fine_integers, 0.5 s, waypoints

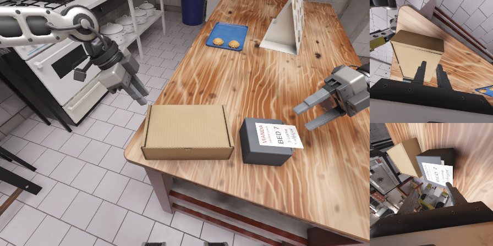R 393 -302 145, -19 70 -69, -7 -71 -70, 70. L 476 118 141, -1 -43 -90, 100 -1 0, 26. Base. Head 0 52. Camera 116 0 475, 62 0 -78, 0 -100 0
39315,-30237,14476,-23419,-167,2611,7003,47552,11756,14084,19865,19712,-4465,2615,0,0,0,-3,9004

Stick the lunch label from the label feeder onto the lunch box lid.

39520,-32382,11831,-23338,-239,2616,7003,47551,11777,14013,19869,19718,-4464,2615,-1,-1,1,-7,8985
